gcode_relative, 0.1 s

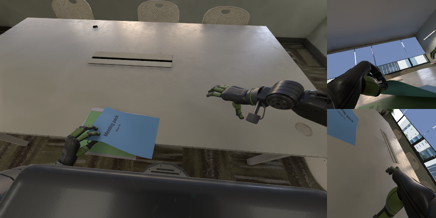R 413 -241 867, 13 -7 -99, 66 75 3, 96, tips 15 -36 106, 21 129 107, 4 131 108, -13 131 104, -30 124 84. L 246 296 842, 76 -51 -40, -49 -4 -87, 7, tips 19 -37 125, 22 -51 121, 4 -68 125, -12 -68 122, -28 -71 109. Base. Head 5 58. Camera 88 6 1325, 54 4 -84, 8 -100 0

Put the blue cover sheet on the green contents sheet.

T2 G91 G1 X-0.8 Y17.4 Z-0.5 A0.0 B0.0 C0.0 S0.0
